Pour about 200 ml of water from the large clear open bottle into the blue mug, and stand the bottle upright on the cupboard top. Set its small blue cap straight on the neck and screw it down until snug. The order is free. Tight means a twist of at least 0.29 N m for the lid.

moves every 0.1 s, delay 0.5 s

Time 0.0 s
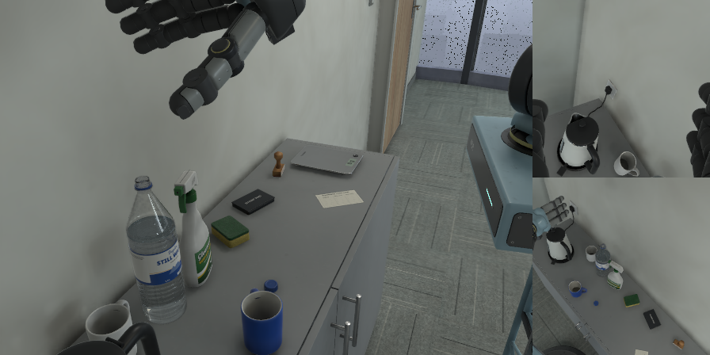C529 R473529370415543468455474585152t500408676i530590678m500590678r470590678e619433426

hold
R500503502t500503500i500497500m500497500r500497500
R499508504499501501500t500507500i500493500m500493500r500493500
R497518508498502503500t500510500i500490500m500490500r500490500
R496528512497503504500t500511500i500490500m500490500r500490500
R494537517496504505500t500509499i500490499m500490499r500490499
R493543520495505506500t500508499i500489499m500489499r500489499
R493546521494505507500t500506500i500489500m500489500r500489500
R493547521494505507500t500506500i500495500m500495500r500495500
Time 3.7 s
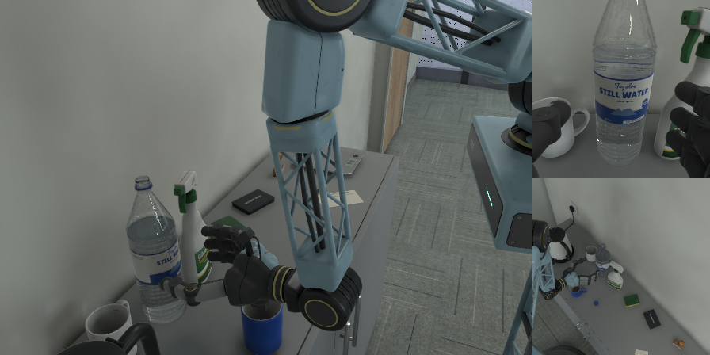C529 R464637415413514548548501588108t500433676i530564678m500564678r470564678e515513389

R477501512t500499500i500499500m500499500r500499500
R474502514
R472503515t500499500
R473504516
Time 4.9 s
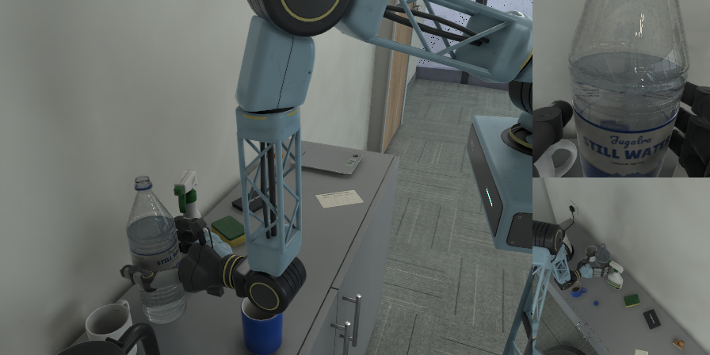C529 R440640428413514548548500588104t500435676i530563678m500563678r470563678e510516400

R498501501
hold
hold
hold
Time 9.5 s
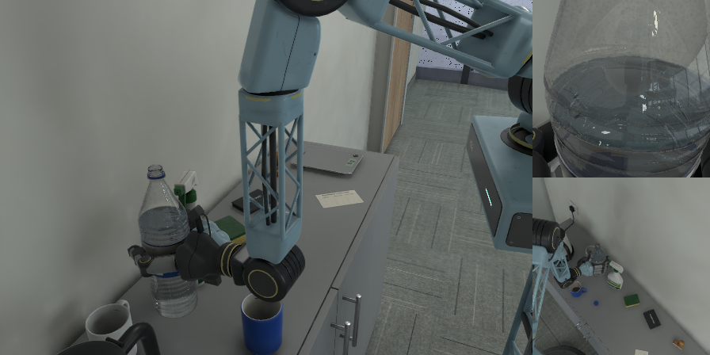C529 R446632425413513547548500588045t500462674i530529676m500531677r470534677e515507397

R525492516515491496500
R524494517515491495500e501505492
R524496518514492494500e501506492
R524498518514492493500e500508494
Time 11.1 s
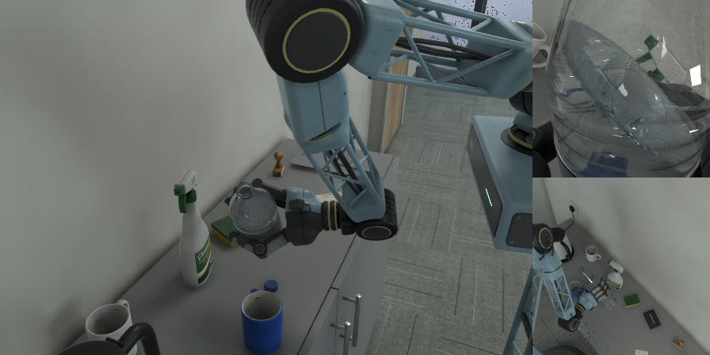C529 R486633445402515515501432574044t500462675i530529676m500530677r470532677e511528386

R505512500512497490500e510506480
R503511497512498491500e511501480
R501511495511498491500
R500507495510499492500
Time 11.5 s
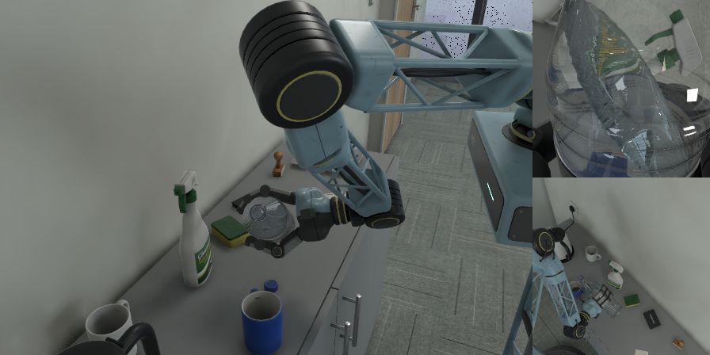C529 R491640450403523511488421560044t500462675i530529676m500530677r470532677e510538382

R501506496508499493500
R501504497506499494500
R501502498504499495500t500524494i500490499m500489498r500488498
R501500499e506497492
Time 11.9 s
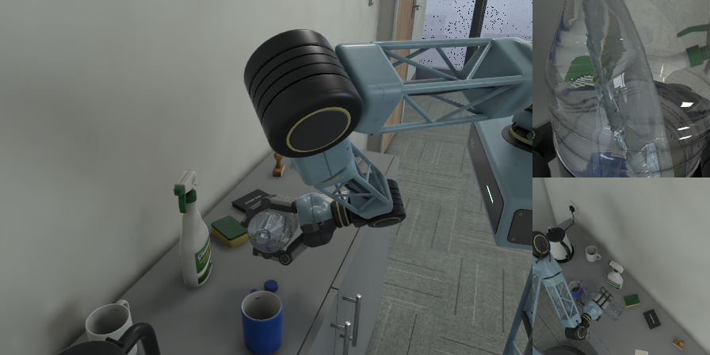C529 R493648451406533510475414544044t500462675i530529676m500530677r470532677e512544374

hold
R501498500503500497500
hold
R502497500t500525494i500490498m500489498r500488497
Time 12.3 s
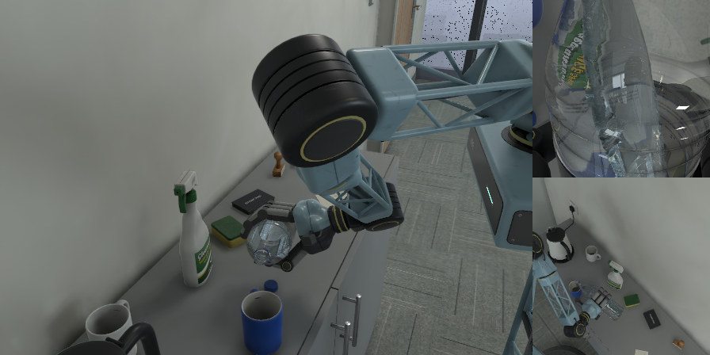C529 R493651449408538512468413536044t500462675i530529676m500529677r470532677e515544369

hold
hold
hold
hold
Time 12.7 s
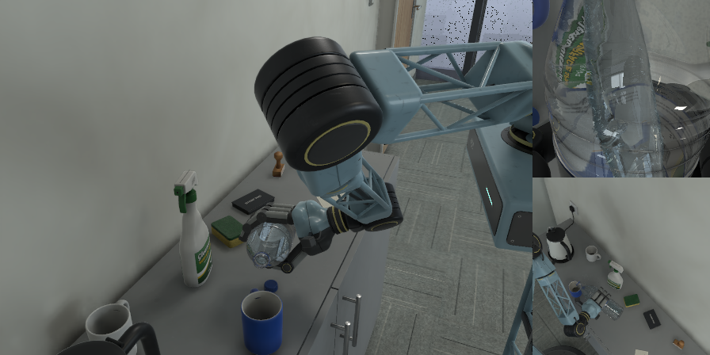C529 R493652449409539512467412535044t500462675i530528677m500529677r470531678e515544368

hold
hold
hold
R501497500502500498500
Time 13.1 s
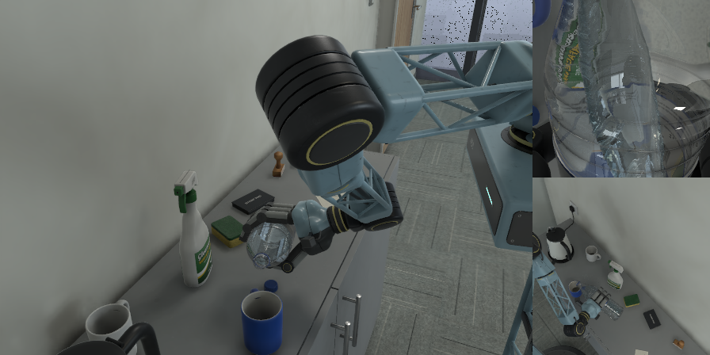C529 R493652449409540512467412535044t500461675i530528677m500529677r470531678e515544368

hold
hold
hold
hold
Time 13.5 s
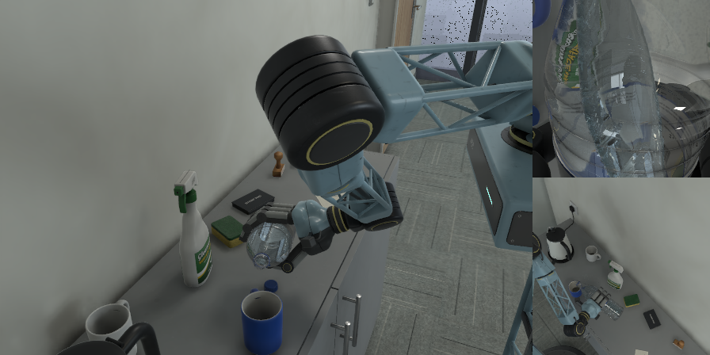C529 R493652449409540512467412535044t500461675i530528677m500529677r470531678e515544368

hold
hold
hold
hold
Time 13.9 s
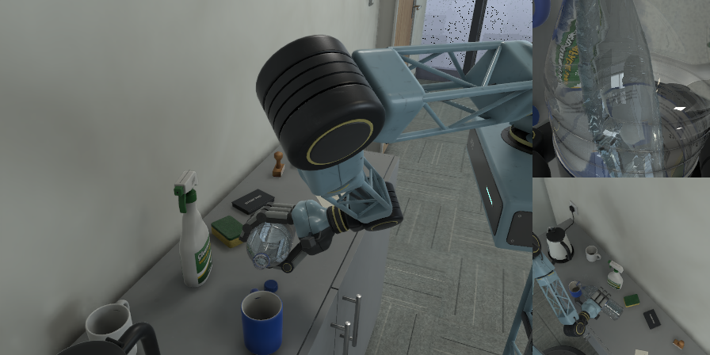C529 R493652449409540512467412535044t500461675i530528677m500529677r470531678e516544368

hold
hold
hold
hold
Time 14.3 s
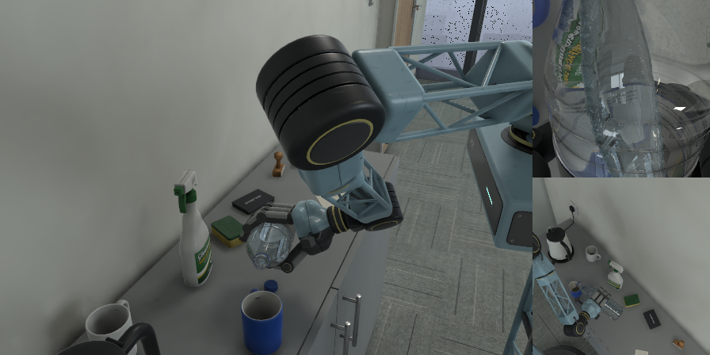C529 R493652449409540512467412535044t500461675i530528677m500529677r470531678e516544368

hold
hold
hold
hold
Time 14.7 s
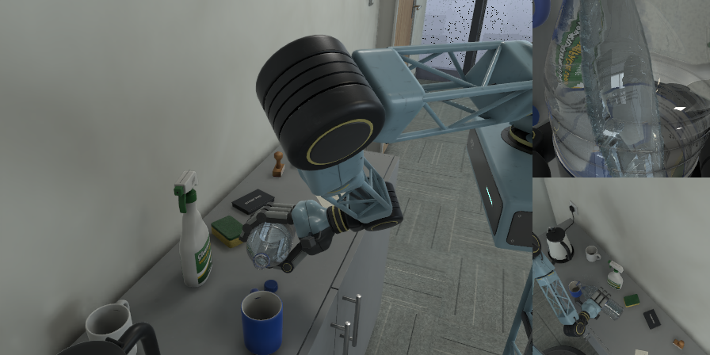C529 R493652449409540512467412535044t500461675i530528677m500529677r470531678e516544368

hold
hold
hold
hold
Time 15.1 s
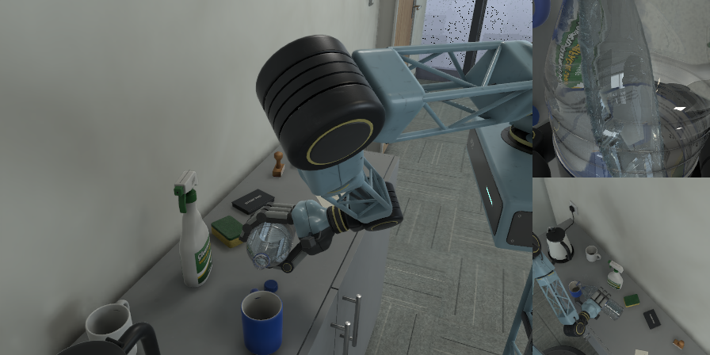C529 R493652449409540512467412535044t500461675i530528677m500529677r470531678e516544368

hold
hold
hold
hold
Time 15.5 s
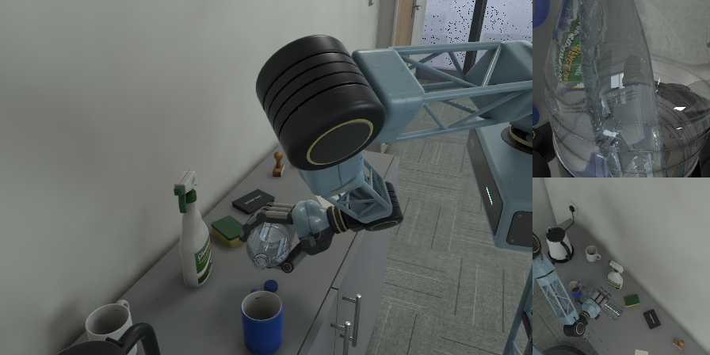C529 R493652449409540512467412535044t500461675i530528677m500529677r470531678e516544368

R502502502505500498500
R503506503508500497500
R503510503509500497500
R503509503509500497500
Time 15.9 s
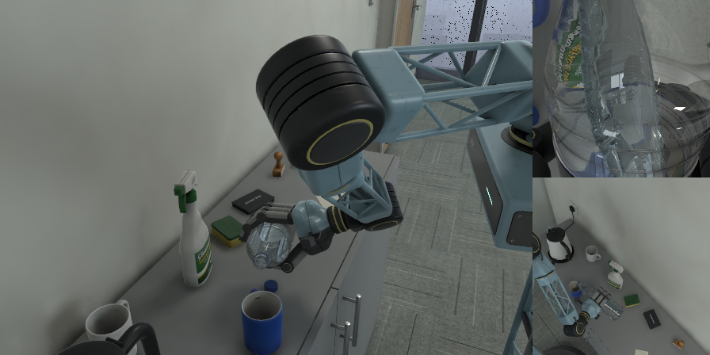C529 R493652449409540512467412535044t500461675i530528677m500529677r470531678e516544368

R503506503509500497500
R503500503509500497500
R502495501508500497500
R501492501507500498500
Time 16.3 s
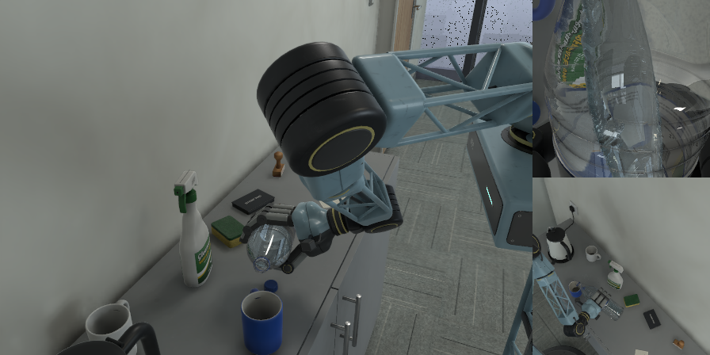C529 R493654450409540514466411530044t500461675i530528677m500529677r470531678e516548366

R501491501506500498500
R502491501505500498500
R502493500504501498500
hold
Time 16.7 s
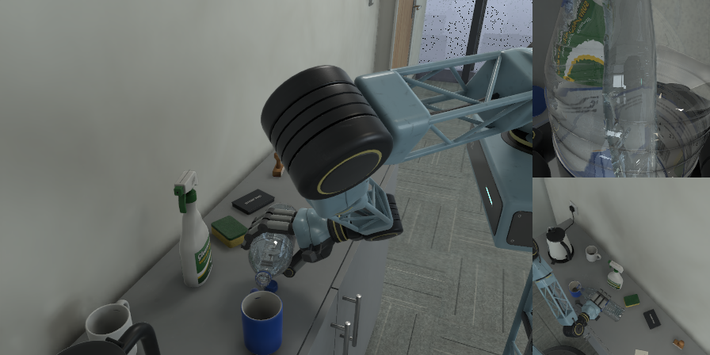C529 R494657451410539518465409520044t500461675i530528677m500529677r470531678e518551362

hold
hold
hold
hold
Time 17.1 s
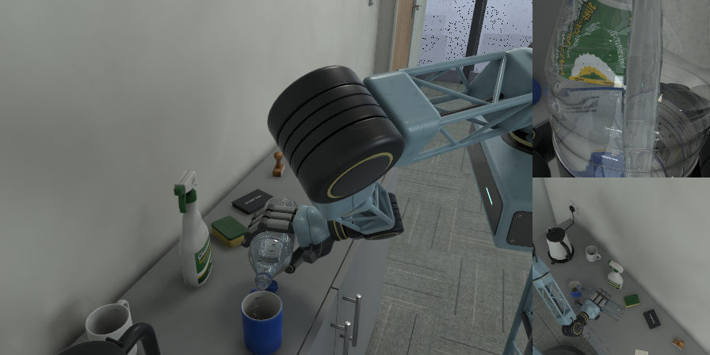C529 R494654452410538520464408514044t500461675i530528677m500529677r470531678e520550360

hold
hold
hold
hold
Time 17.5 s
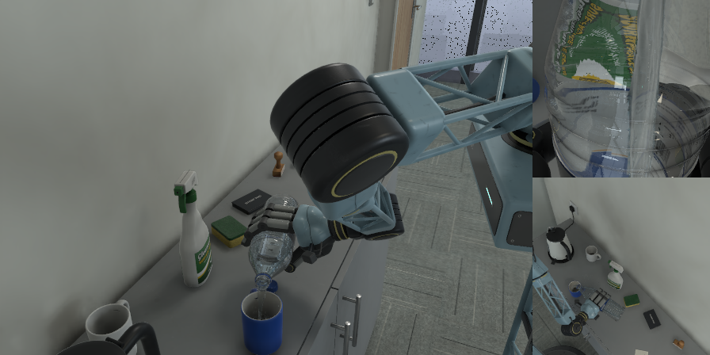C529 R494654452410538522464408514044t500461675i530527677m500529677r470531678e520550360

hold
R501496500
R501495501502499498500
R501495501503499498500
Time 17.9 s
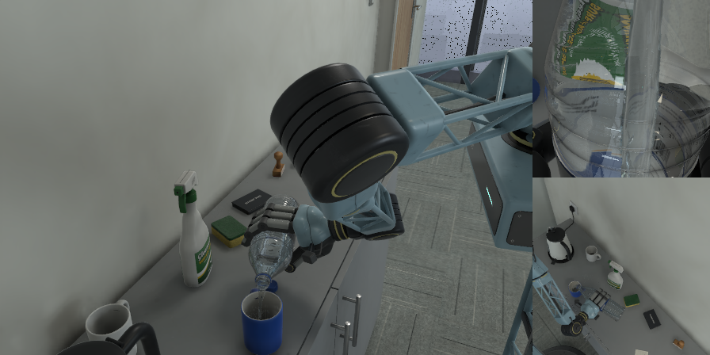C529 R494654452410538522464408514044t500461675i530527677m500529677r470531678e520550360

R501495500503500498500
hold
hold
hold
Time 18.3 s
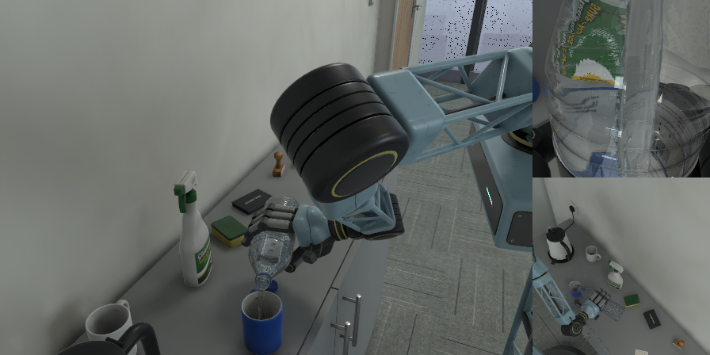C529 R494654452410538521464408514044t500461675i530528677m500529677r470531678e520549360

hold
hold
hold
hold
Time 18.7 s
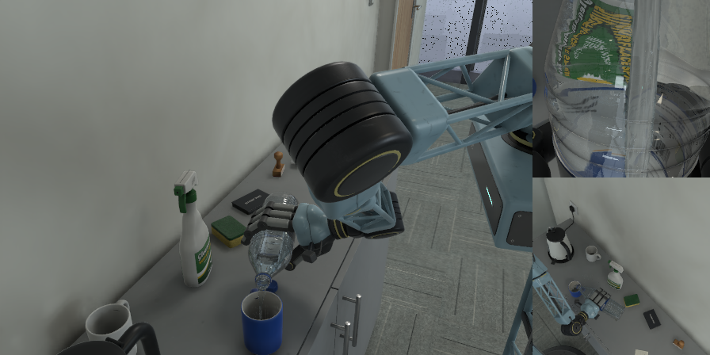C529 R494653452410538522464407512044t500461675i530527677m500529677r470531678e521549359

hold
hold
hold
hold
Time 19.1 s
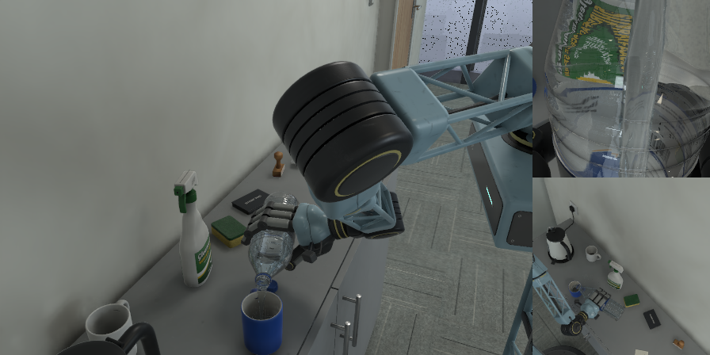C529 R494653452410538522464407512044t500461675i530527677m500529677r470531678e521549359

hold
R501497500
R501496501502500498500
hold
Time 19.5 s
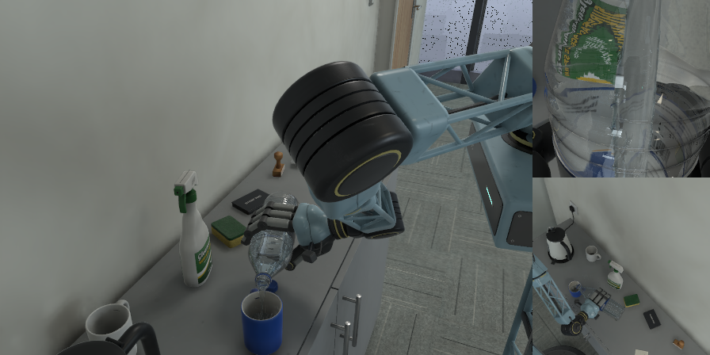C529 R494653452410538522464407512044t500461675i530527677m500529677r470531678e521549359

R501496500
hold
hold
hold
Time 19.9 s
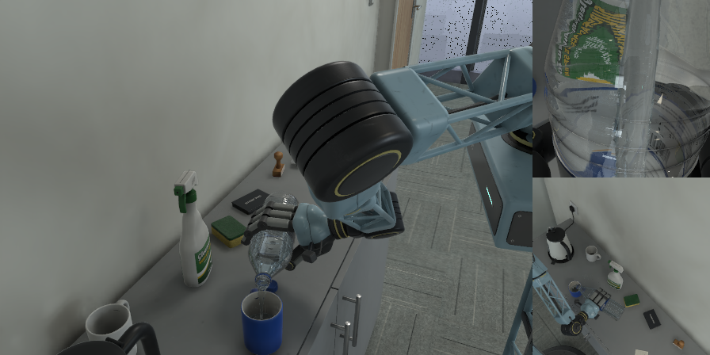C529 R494653452410538522464407512044t500461675i530527677m500529677r470531678e521549359

hold
hold
hold
hold
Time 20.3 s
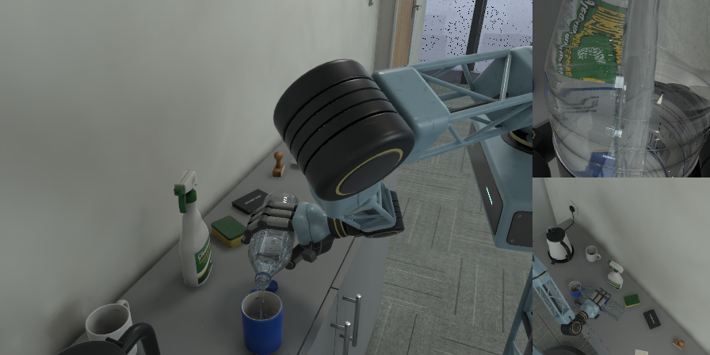C529 R494652452410538522464407511044t500461675i530528677m500529677r470531678e521548358

hold
hold
hold
R501499500e501504499
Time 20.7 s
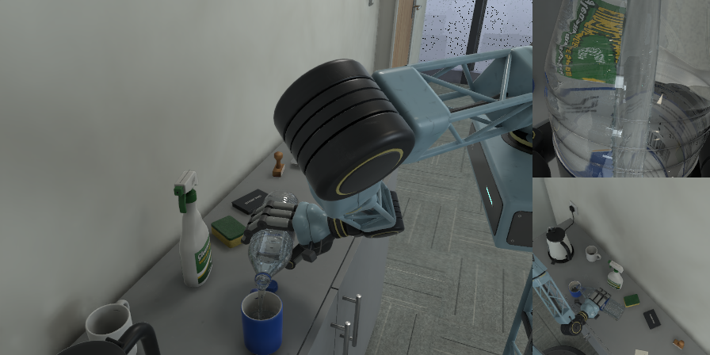C529 R494652452410538522464407511044t500461675i530528677m500529677r470531678e521548358

R501504499497500499500
R501509498493500499500
R501509498490500499500
R501505498489500500500
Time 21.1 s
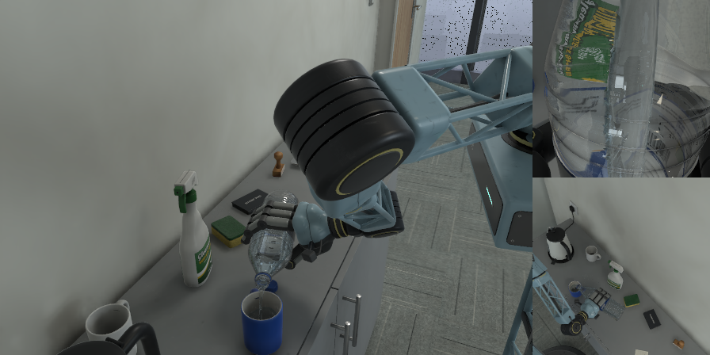C529 R494652452410538522464407511044t500461675i530528677m500529677r470531678e521548358

R501497497489500500500
R501490496491500500500
R501489497494500499500
R501491497496499499500
